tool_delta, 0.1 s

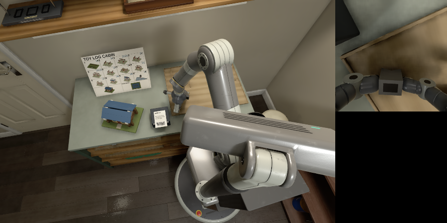R 1 1108 599, 0 100 0, 32 0 95, 28, tips 0 -27 157, 30 112 167, 0 24 159, -30 112 167. Base. Camera 1137, -7 89 45, 100 7 0

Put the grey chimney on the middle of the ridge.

R500500491500500500485t500504499i500492505m500494498r500493504 B500500500
